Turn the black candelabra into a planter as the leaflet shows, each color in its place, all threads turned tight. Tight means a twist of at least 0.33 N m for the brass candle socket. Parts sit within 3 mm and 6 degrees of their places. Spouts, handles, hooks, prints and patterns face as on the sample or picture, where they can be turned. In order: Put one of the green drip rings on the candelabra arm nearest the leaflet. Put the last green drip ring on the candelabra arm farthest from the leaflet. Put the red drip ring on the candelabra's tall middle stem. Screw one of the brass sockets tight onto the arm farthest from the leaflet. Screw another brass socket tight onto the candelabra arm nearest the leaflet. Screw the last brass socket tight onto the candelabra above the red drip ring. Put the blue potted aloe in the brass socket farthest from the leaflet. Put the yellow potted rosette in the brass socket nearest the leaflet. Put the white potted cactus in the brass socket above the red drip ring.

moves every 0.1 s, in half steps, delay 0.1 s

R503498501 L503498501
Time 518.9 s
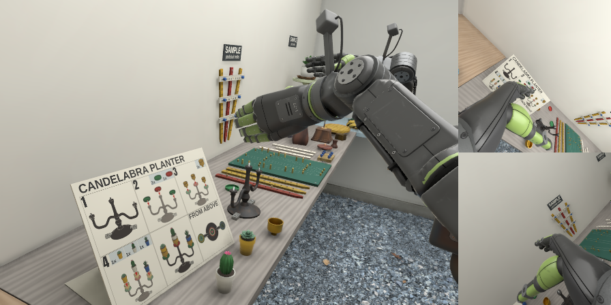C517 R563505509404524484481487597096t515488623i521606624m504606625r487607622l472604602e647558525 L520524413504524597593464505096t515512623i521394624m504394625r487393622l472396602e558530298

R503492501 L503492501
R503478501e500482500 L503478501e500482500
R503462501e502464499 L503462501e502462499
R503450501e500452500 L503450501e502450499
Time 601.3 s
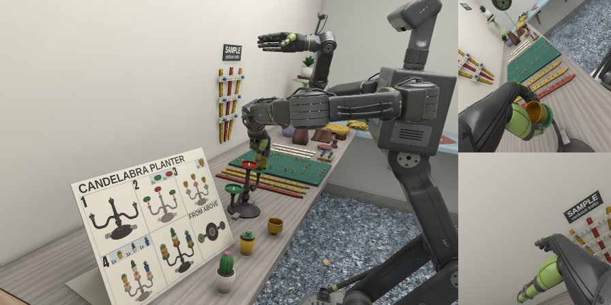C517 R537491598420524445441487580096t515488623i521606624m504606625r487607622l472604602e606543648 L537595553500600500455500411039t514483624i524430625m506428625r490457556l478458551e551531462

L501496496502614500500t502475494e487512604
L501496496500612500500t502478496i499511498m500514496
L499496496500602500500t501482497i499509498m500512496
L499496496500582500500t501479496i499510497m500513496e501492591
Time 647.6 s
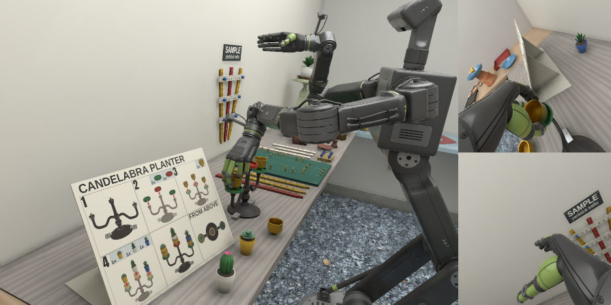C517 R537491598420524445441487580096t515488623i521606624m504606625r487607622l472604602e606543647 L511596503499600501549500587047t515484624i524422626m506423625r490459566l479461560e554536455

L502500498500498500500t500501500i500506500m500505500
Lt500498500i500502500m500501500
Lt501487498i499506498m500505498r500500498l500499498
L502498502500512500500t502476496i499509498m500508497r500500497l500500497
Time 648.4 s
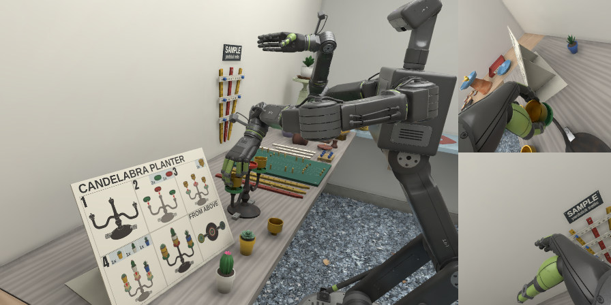C517 R537491598420524445441487580096t515488623i521606624m504606625r487607622l472604602e606543647 L511595503500600500568500573039t515482624i524427625m506427625r490460563l479461556e556533450

L500500500500612500500r500500497l500500498e550476417
L500500500500610500500
L502500500502604500500r500500497l500499498
L502502500502598498500e537476456
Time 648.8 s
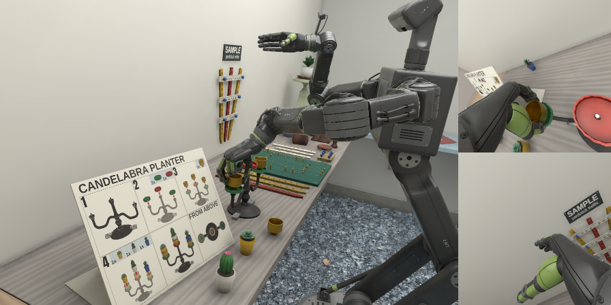C517 R538491597420524445441487580096t515488623i521606624m504606625r487607622l472604602e606544647 L511595504500600500600500501039t516482624i524428625m506427625r490460560l479461554e566529434

L502502502502584500500
L502500502502570500500r500499498l500499499
L504502501500564498500
L504502501500562498500
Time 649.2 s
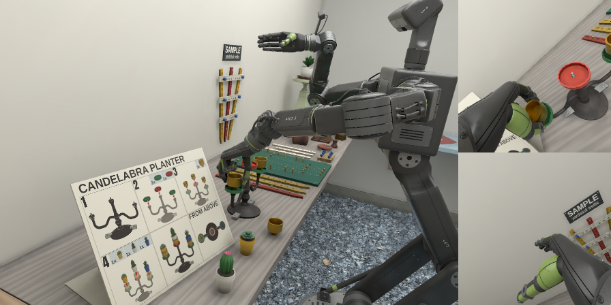C517 R537491597420524445441487580096t515488623i521606624m504606625r487607622l472604602e606543647 L511595504499600500582500442039t516482624i524427625m506427625r490460558l479460552e571525427

L504500501502560500500r499499499l500499499
L504500501502562500500
L504500501500562498500
L504498501500568498500e484542521
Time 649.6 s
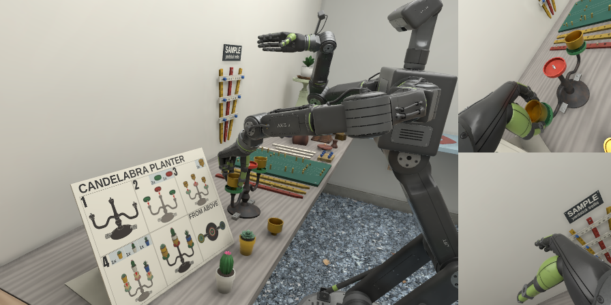C517 R537491597420524445441487580096t515488623i521606624m504606625r487607622l472604602e606543647 L511595503499600500548501412039t516482624i524427625m506427625r490458556l478458551e571525427

L504498501500584500500e476560535
L504498499502598500500
L504498499502606500500
L504498499500608500500
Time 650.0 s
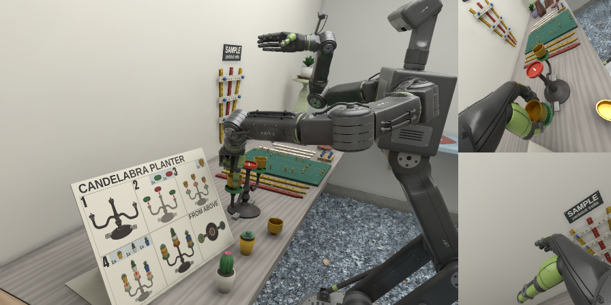C517 R537491597420524445441487580096t515488623i521606624m504606625r487607622l472604602e606543647 L511596503500600500491500400039t516482624i524427625m506427625r490458556l478458551e566534435

L504496501500600500500
L504496501500584500500
L504496501500548500500
hold
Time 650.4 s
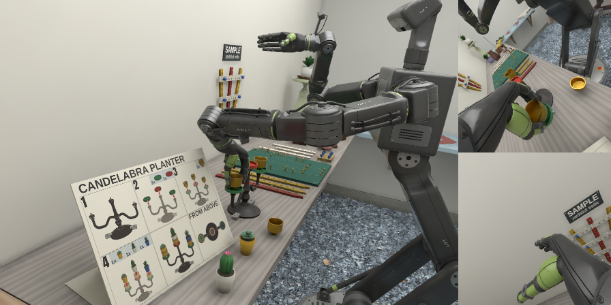C517 R537491597420524445441487580096t515488623i521606624m504606625r487607622l472604602e606543647 L511596503500600501428501431039t516482624i524427625m506427625r490458556l478458551e556537452

L504496499498504502500
Lt500473493m500512497r500499499
hold
L502496502500498500500t500481496i499510498m500508498r500499500
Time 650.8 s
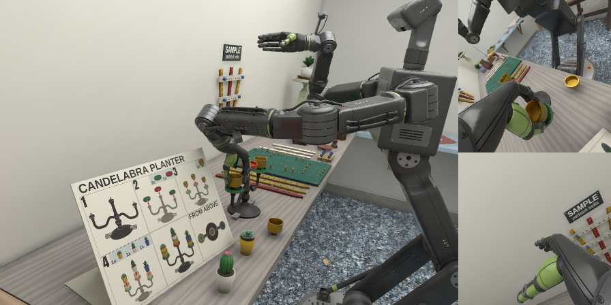C517 R537491597420524445441487580096t515488623i521606624m504606625r487607622l472604602e606543647 L511596503499600501423500437039t516482624i524428625m506427625r490458556l478458551e555536454

L502496502500496500500t501494499i500503499m500503499r500500501
L502496502500492500500t501501500i500499500m500499500
L502496502498486500500t501503500i500496500m500497500r500501500e504494491
L502498502498476500500t501504500i499494500m500495500r500501500
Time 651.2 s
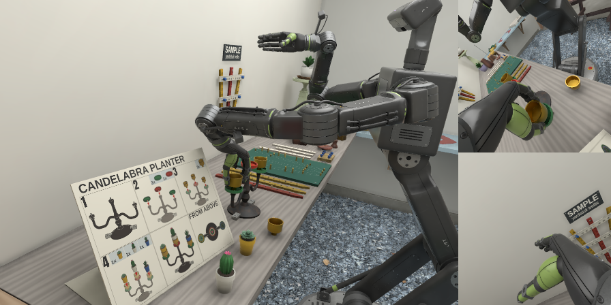C517 R537491597420524445441487580096t515488623i521606624m504606625r487607622l472604602e606543647 L511596503500600501425500434042t515484624i524427625m506426625r490458556l478458551e555537453

L502498502500454500500t500506500i499491500m500492500r500501502l500501501
L502498502500432502500i500494500r500501506l501502505
L502498498498410502500t500502500i500497500r500501506l500502504e544494422
L500498498500396500500t500499500l501501506
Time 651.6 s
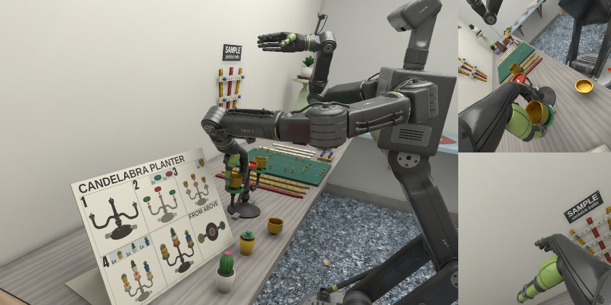C517 R537491597420524445441487580096t515488623i521606624m504606625r487607622l472604602e606543647 L511596504499600500449500414055t515489624i524418625m506419626r490459559l478459552e559536445

L500500500502398500500r500500502
L502500500500408500500r500500502l501501504e541480447
L500498500498416502500r500500502l500500502
L500498502500424502500r500500502l500500501
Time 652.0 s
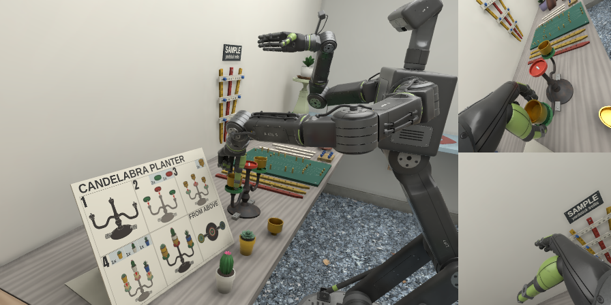C517 R537490597420524445441487580096t515488623i521606624m504606625r487607622l472604602e606543647 L511596503500600500519500402055t515489624i524418625m506418625r490459563l479461558e569533430

L502498502500430500500r500500502
L502498500500432500500
L500498500500432502500
L500498500500430502500
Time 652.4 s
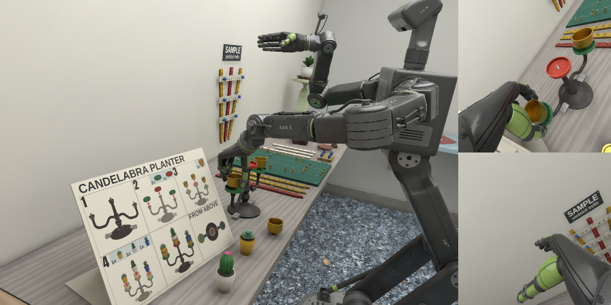C517 R537491597420524445441487580096t515488623i521606624m504606625r487607622l472604602e606543647 L511596503500600500566500425055t515488624i524418625m506418625r490460566l479461559e573530426

L500496498500426500500
L500496498500416500500
L500496500498404502500
L500498500498394502500
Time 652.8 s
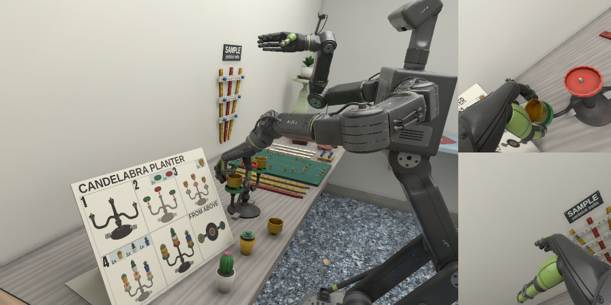C517 R537491597420524445441487580096t515488623i521606624m504606625r487607622l472604602e606543647 L511596503500600500596500471055t515488624i524418625m506418625r490460566l479461559e571533428

L500498500498388502500
L502498500498386500500e447526583
L504496499498386500500t500497500i500502500m500503500
L504496499498400500500t500495500i500505500m500505500e461518583
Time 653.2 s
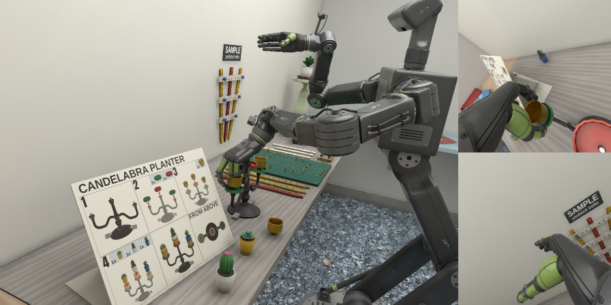C517 R537491597420524445441487580096t515488623i521606624m504606625r487607622l472604602e606543647 L510596503499600501588500548055t515488624i524418625m506418625r490460566l479461559e561539442

L506498501500420498500m500505500e468496567
L504498499500450498500t499500500i500505500m500505500
L502496500498480500500t500501500i500505500m500505500e490490520
Li500505500m500505500
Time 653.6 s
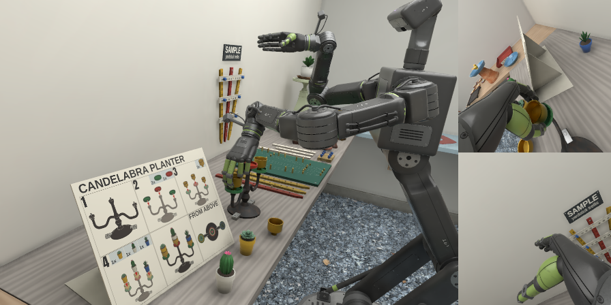C517 R537491598420524445441487580096t515488623i521606624m504606625r487607622l472604602e606543647 L511596503499600501546500589047t515485624i524423625m506423625r490460566l479461559e555540455

L502498498500500500500i500505500m500505500
Li500505500m500501500
Li500502500
L502498502500526500500t501487499i499505499m500506498r500500499e500478488
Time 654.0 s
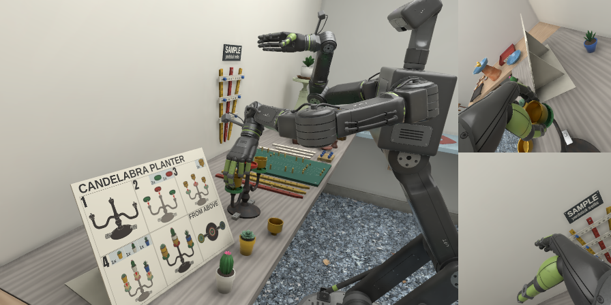C517 R537491597420524445441487580096t515488623i521606624m504606625r487607622l472604602e606543647 L511596503499600500544500590043t515487624i524428626m506428626r490460566l479461559e555539456

L502498502500560500500t502470493i498513496m499514495r500500497l500500498
L502498500502586500500t504457486i498521494m499521492l501500497e525472436
L500498500502602498500t503457485i498521493r500500497
L500498500500612500500t503457484i498523492m500523491r500500497l501499498
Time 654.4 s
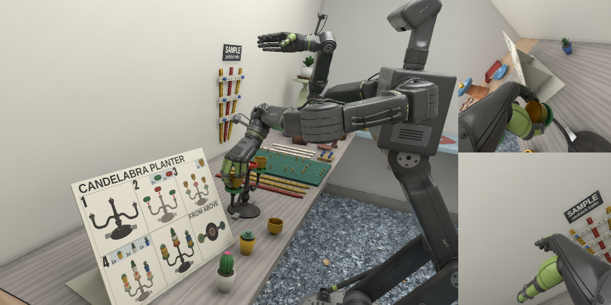C517 R537491598420524445441487580096t515488623i521606624m504606625r487607622l472604602e606543647 L511596503499600500574500567038t516483624i524429625m506429625r490460564l479461558e557534448

L500498500500614500500i497523493r500500497l501500498
L502498500502608500500i497522493m499522491r500500497l500500498
L502500500502600500500r500500497l500500498
L502500500500592500500e530482466
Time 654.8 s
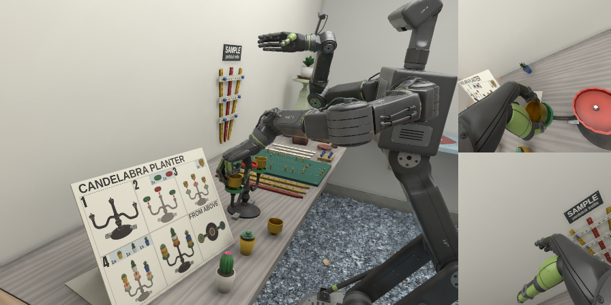C517 R537491597420524445441487580096t515488623i521606624m504606625r487607622l472604602e606543647 L511596504500600500600500492038t516483624i525430625m507429625r490460561l479460555e568531432

L502500500500580500500t502457484r500499497l500499498
L502500500502570498500
L502500500502566498500
L502500500502564500500i497523493r499499499l500499499
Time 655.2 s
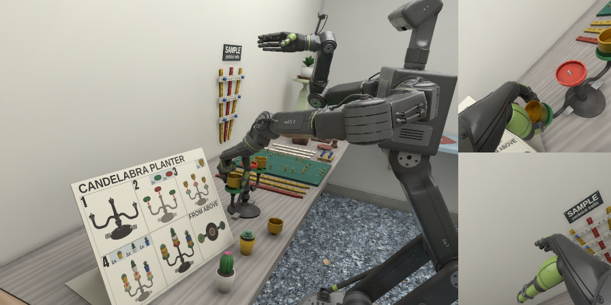C517 R537491597420524445441487580096t515488623i521606624m504606625r487607622l472604602e606543647 L511596504500600500577500436038t516482624i524430625m506429625r490459557l479459553e572527426

L504498499500564500500
L502498500500566500500
L502498500500572498500t501457484r500498499l500500499e480528524
L502496500500584500500e473546538
